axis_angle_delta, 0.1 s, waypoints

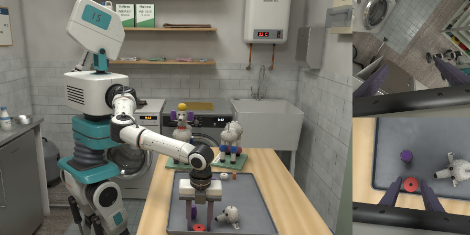R -23 -747 22, 12 12 -99, 69 -73 0, 51. L 350 476 437, 0 0 -100, 0 -100 0, 128. Base. Camera -689 -1346 621, 66 71 -25, 73 -68 1

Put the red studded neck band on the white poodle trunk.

right position: -0.1 0.0 0.0; rotation: 0.13 -0.19 -0.97 0.5; gripper: 2.6
left position: 0.0 0.0 0.1
base: 0.0 0.0 0.0
